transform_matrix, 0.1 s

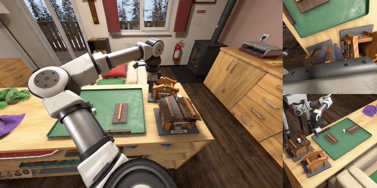R 679 -61 186, 0 0 -100, 100 -7 0, 27. Base. Camera 254 -1 529, 74 -1 -67, -2 -100 0
matrix: 0.068 0.998 0.005 0.679 0.998 -0.068 0.005 -0.061 0.005 0.004 -1.000 0.186; gripper: 0.027
base: 0.000 0.000 0.000

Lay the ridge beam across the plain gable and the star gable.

matrix: 0.041 0.999 -0.004 0.638 0.999 -0.041 0.005 -0.013 0.005 -0.004 -1.000 0.163
